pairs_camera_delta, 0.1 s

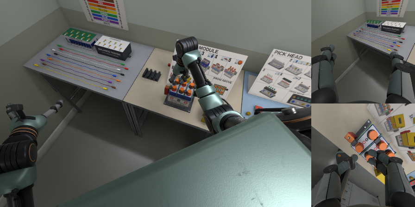R 125 -120 772, -1 47 88, 89 -39 22, 24, tips 0 -21 145, 12 20 146, -12 19 146. L -446 8 522, -40 -53 75, 91 -15 38, 126, tips 0 75 145, 12 -74 147, -12 -74 147. Base. Camera 801, 0 -51 -86

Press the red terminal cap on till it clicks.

R: position x=+53 y=-2 z=-13 rotation rx=+0.0 ry=-4.4 rz=-8.4 grip=+2 index index_x=+0 index_y=+1 index_z=+0 middle middle_x=+0 middle_y=+1 middle_z=+0 | L: position x=+1 y=+0 z=+0 | base forward=+0 left=+0 turn_left=+0.0
